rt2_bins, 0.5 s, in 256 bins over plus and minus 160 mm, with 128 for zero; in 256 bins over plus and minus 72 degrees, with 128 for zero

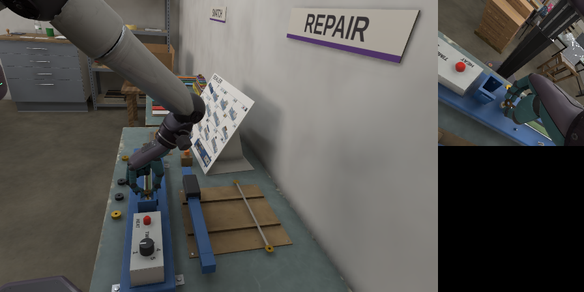R 482 -56 92, 4 -1 -100, -100 -2 -4, 15, tips 15 32 125, 24 62 125, 7 62 125, -10 40 64, -22 40 57. Base. Camera 497 -621 511, 25 86 -45, 97 -24 8

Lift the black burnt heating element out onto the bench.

0 128 131 143 117 128 135 254 128 128 128 128 128 128 128 128 128 128 128 128 128 128 128 128 128 128
